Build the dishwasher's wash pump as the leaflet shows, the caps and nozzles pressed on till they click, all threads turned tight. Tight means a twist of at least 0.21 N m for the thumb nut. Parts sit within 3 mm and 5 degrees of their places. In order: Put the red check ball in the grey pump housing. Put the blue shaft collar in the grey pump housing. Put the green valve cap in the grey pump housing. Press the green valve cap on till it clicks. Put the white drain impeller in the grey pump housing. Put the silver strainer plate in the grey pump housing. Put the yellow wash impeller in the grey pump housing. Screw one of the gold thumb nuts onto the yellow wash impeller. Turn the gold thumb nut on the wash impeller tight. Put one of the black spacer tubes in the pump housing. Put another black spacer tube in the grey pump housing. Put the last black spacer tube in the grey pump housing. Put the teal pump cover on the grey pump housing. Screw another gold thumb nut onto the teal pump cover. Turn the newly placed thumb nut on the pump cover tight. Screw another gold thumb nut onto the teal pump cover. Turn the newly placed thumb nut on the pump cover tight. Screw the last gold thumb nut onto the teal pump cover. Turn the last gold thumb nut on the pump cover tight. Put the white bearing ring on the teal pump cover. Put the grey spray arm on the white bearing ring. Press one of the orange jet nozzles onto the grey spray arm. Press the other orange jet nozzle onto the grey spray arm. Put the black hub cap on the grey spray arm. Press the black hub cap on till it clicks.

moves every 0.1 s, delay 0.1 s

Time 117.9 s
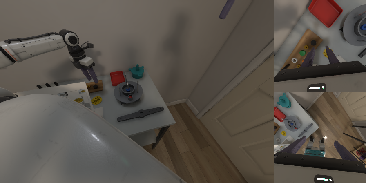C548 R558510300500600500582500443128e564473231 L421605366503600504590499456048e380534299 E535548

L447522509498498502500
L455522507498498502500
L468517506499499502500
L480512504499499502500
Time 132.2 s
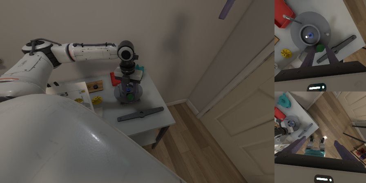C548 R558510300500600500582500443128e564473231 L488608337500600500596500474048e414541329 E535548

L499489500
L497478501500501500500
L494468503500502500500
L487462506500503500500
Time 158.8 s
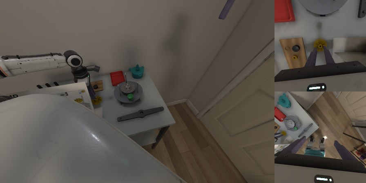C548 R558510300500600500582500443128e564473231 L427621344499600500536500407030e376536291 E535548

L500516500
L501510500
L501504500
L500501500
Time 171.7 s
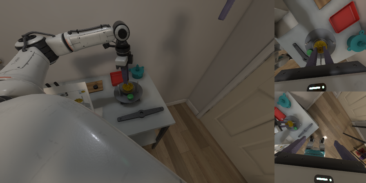C548 R558511300500600500582500443128e564473231 L483596355499600500514500599025e413536328 E535548

hold
hold
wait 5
L500502501
L499504501500501500500
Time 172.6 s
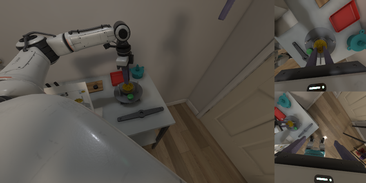C548 R558511300500600500582500443128e565473231 L483596355500600500514500599025e413537329 E535548

L500507501
L500508500
L500508500
L500507500
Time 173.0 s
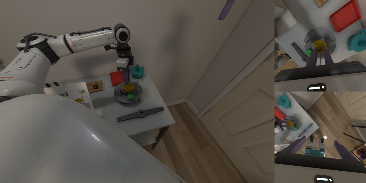C548 R558511300500600500582500443128e565473231 L483598355500600500515500599025e413537329 E535548

L500504500
hold
hold
L500500501500513500500
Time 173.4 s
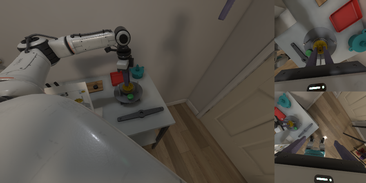C548 R558511300500600500582500443128e565473231 L483600355500600500515500599025e413538329 E535548

L500500501500527500500
L500500501500542500500
L500500501500553500500e499498500
L500501501500559500500
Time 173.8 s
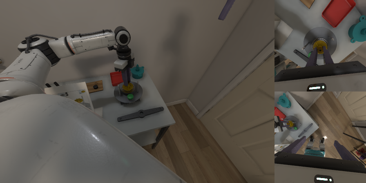C548 R558511300500600500582500443128e565473231 L483600355500600500550500587025e413538329 E535548

L500501501500560500500
L500501501500560500500
L500501501500560500500e499498500
L500501500501560500500
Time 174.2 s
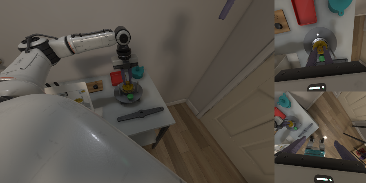C548 R558510300500600500582500443128e564473231 L484600356500600500599500516025e413538329 E535548

L500501500501559500500
L499501500500560500500
L499501500500560500500e499497500
L499501500500560500500
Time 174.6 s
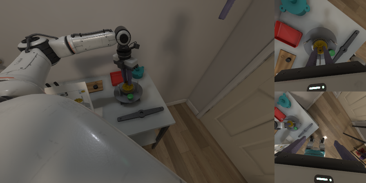C548 R558510300500600500582500443128e564473231 L484600355500600500574500432025e414538329 E535548

L499501500500560500500
L499501500500560500500
L499501500500560500500
L499501500500560500500
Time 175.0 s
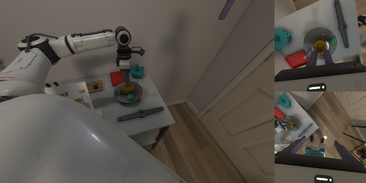C548 R558511300500600500582500443128e564473231 L484600355500600500493500400025e414538329 E535548

L499501501500559500500e499497500
L499501501500559500500
L499501501500560500500
L499500501500560500500
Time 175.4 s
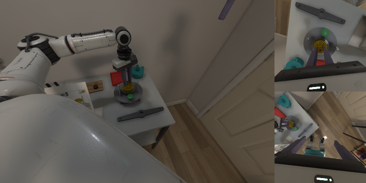C548 R558511300500600500582500443128e564473231 L484600355500600500418500443025e414537329 E535548

L499501501500560500500
L499501501500560500500e499498500
L499501501500558500512
L499501501500547500500
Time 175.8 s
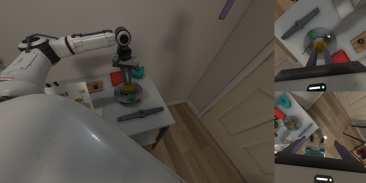C548 R558510300500600500582500443128e564473231 L484600355500600500404500529025e414538329 E535548

L499501501500532500500
L500501501500506500500
L501500501500481500500
L501499500500460500500
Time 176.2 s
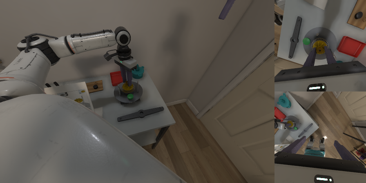C548 R558510300500600500582500443128e564473231 L483601355500600500427500568037e413538329 E535548

L500500500500446500500e499497500
L500500500500441500500
L500500500500440500500
L500500500500440500500
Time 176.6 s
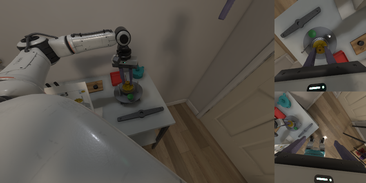C548 R558511300500600500582500443128e564473231 L484601356500600500400500502037e413537329 E535548

L500500500500440500500
L500500500500440500500e499498500
L500500500500440500500
L500499500500440500500
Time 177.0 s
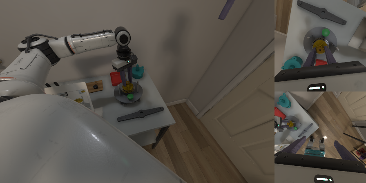C548 R558510300500600500582500443128e564473231 L483601355500600500436500423037e413538329 E535548

L500500500500441500500
L500500500500441500500
L500500500499440500500e501497501
L500500500499440500500
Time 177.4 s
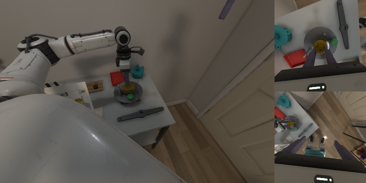C548 R558510300500600500582500443128e564473231 L483600356500600500520500402037e413538329 E535548

L500500500500440500500
L500501499500440500500
L500500500500440500500
L500500500500440500500e502498501
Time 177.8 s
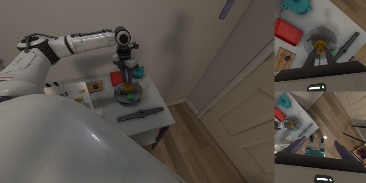C548 R558510300500600500582500443128e564473231 L484600355500600500589500455037e413538329 E535548

L500500500500441500500
L500500500500441500500
L500500500500440500500
L500500500500440500500e499498500
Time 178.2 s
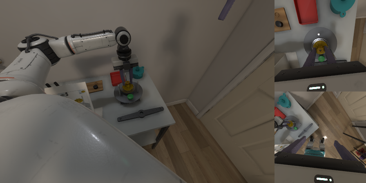C548 R558511300500600500582500443128e565473231 L483601355500600500591500542037e413538329 E535548

L500500500500442499477
L500500500500453499500
L500500500500466500500
L500500500500482500500
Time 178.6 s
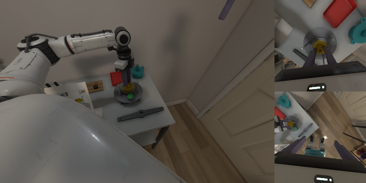C548 R558511300500600500582500443128e565473231 L484601355500600500531500595037e413538329 E535548

hold
hold
L500500501500500500500
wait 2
L500500501500512500500
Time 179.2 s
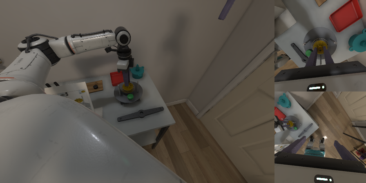C548 R558511300500600500582500443128e565473231 L483601355500600500516500599027e413538329 E535548

L500500501500527500500
L500500501500542500500
L500500500500554500500e499497500
L500500500500559500500
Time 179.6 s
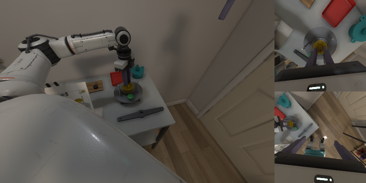C548 R558511300500600500582500443128e565473231 L483601355500600500550500586027e413538329 E535548

L500500500500560500500
L500500500500560500500
L500500500500560500500
L499500500500560500500e499498500
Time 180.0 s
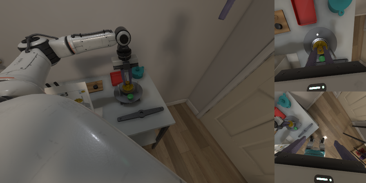C548 R558511300500600500582500443128e564473231 L484601355500600500599500515027e414538329 E535548

L499500500500560500500
L499500500500559500500
L499500500500559500500
L499500500500560500500e499497500
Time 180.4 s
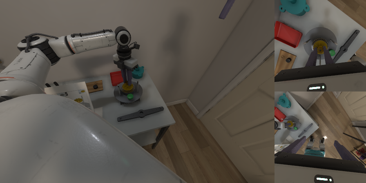C548 R558510300500600500582500443128e564473231 L484600355500600500574500432027e413538329 E535548

L499500500500560500500
L498500500500560500500
L498500501500560500500
L498500501500560500500
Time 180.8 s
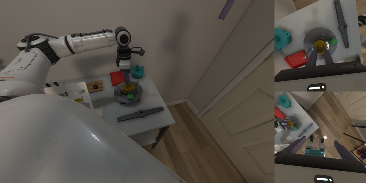C548 R558510300500600500582500443128e564473231 L484601355500600500493500400027e413537329 E535548

L498500501500560500500e499497500
L498500501501559500500
L499500501501559500500
L499500502500560500500
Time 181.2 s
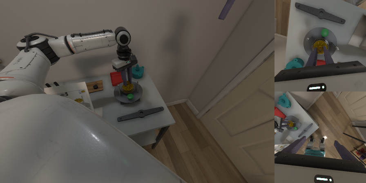C548 R558510300500600500582500443128e564473231 L484601355500600500417500444027e413537329 E535548

L499500502500560500500
L499500502501560500500
L499500502501558500510e499497500
L499500502501547500500
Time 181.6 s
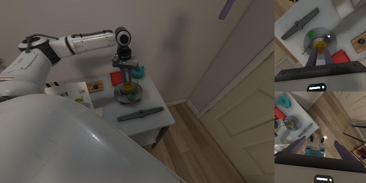C548 R558510300500600500582500443128e564473231 L484601355500600499405500530027e414538329 E535548

L500500502501532500500
L500501500500506500500
L500500499500480500500
L500500500500459500500
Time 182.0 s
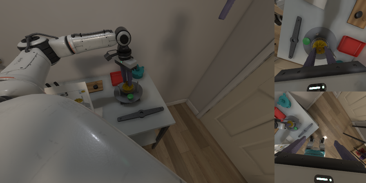C548 R558510300500600500582500443128e564473231 L483601355500600500427500568037e414538329 E535548

L500500500500447500500
L500500500500442500500e499498500
L500500500500440500500
L500500500500440500500
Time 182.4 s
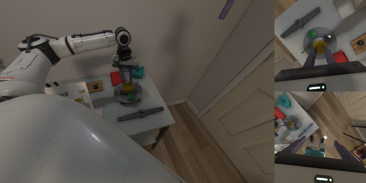C548 R558510300500600500582500443128e564473231 L483601355500600500400500503037e414538329 E535548

L500500500500440500500
L500500500500440500500e499497500
L500500500500440500500
L500500500500440500500
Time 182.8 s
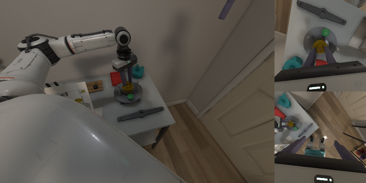C548 R558510300500600500582500443128e564473231 L483601355500600500436500423037e413537329 E535548

L500500500500440500500
L500500500500440500500
L500500500500441500500
L500500500500441500500e501497501
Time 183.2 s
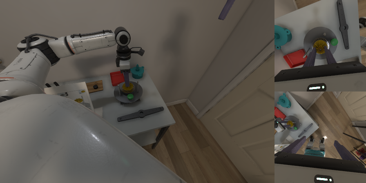C548 R558511300500600500582500443128e564473231 L483601355500600500520500402037e413538329 E535548

L500500500499440500500
L500500500499440500500
L500500500500440500500
L500500500500440500500
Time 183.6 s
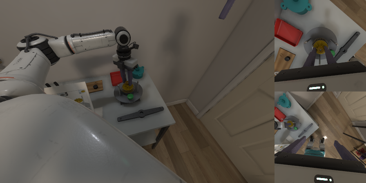C548 R558510300500600500582500443128e564473231 L483601355500600500589500455037e413538329 E535548

L500500500500440500500e499497500
L500500500500440500500
L500499500500440500500
L500500500500440500500
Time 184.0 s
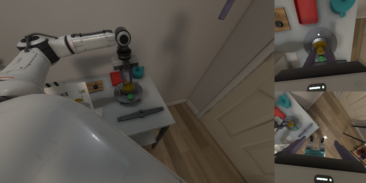C548 R558511300500600500582500443128e564473231 L483601356500600500591500542037e413537329 E535548

L500500500500443500478
L500500500500453500500
L500500500500466500500
L500500500500482500500
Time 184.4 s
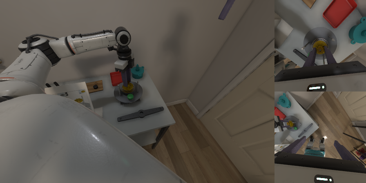C548 R558511300500600500582500443128e564473231 L483601355500600500531500595037e414538329 E535548

L500500500500494500500
hold
hold
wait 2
L500500501500512500500e499496500
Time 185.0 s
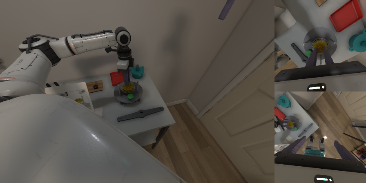C548 R558510300500600500582500443128e565473231 L483601355500600500516500599026e414539329 E535548

L500500501500527500500
L500500501500542500500
L500500500500554500500
L500500500500559500500
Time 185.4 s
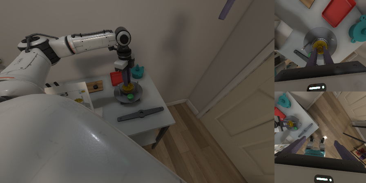C548 R558510300500600500582500443128e564473231 L483601355500600500550501586025e414538329 E535548

L500500500500559500500e499498500
L500500500500559500500
L500500500500560500500
L499500500500560500500
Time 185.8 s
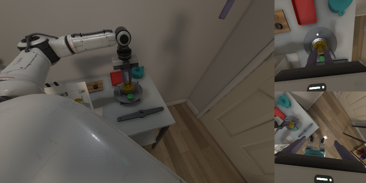C548 R558510300500600500582500443128e564473231 L484601355500600500599500516025e414537329 E535548

L499500500500560500500e500499500
L499500500500560500500
L499500500500560500500
L499500500500560500500
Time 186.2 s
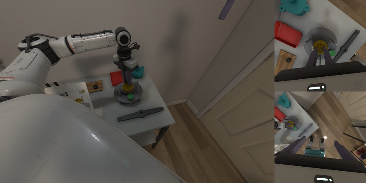C548 R558511300500600500582500443128e564473231 L484601355500600500574500432025e413538329 E535548

L499500500500560500500e499497500
L498500500500560500500
L498500501500560500500
L498500501500559501500
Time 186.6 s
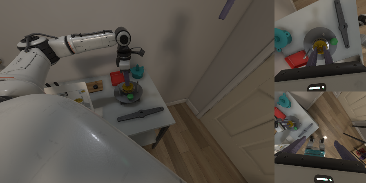C548 R558510300500600500582500443128e564473231 L484601355500600500492500400025e413537329 E535548

L498500501500559501500
L499500501500560500500e499497500
L499500501500560500500
L499500501500560500500
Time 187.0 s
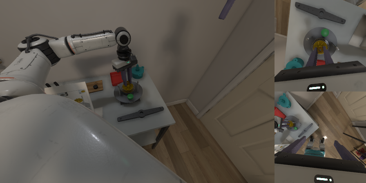C548 R558510300500600500582500443128e564473231 L484601355500600500417500444025e413538329 E535548

L499500502500560500500
L499500502500560500500
L499500502501557500512e499497500
L499500502501547500500
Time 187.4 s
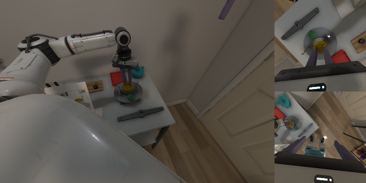C548 R558510300500600500582500443128e564473231 L484601355500600500405500530025e413538329 E535548

L500500502500532500500
L500501500500506500500
L500501499500481500500
L500500500500459500500
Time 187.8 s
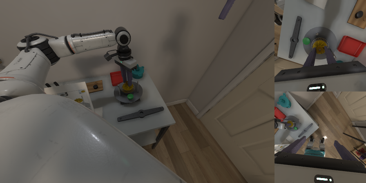C548 R558510300500600500582500443128e564473231 L484601355500600500427500568037e413537329 E535548

L500500500500446500500
L500500500500441500500e499497500
L500500500500440500500
L500499500500440500500
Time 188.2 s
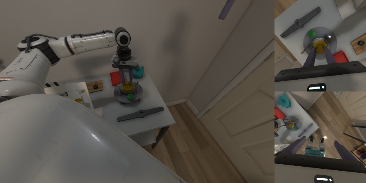C548 R558510300500600500582500443128e564473231 L483601355500600500400500502037e413538329 E535548

L500500500500441500500
L500500500500441500500
L500500500500440500500
L500500500500440500500e501497501
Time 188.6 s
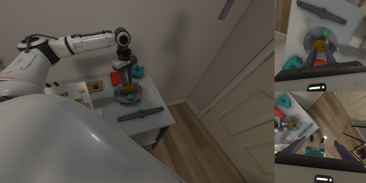C548 R558511300500600500582500443128e565473231 L483601355500600500436500424037e413538329 E535548

L500500500499440500500
L500500500499440500500
L500500500500440500500
L500500500500440500500
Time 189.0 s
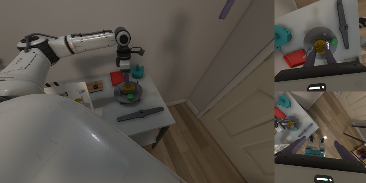C548 R558510300500600500582500443128e564473231 L483601355500600500520500402037e413538329 E535548

L500500500500440500500e499497500
L500500500500440500500
L500500500500441500500
L500501500500441500500
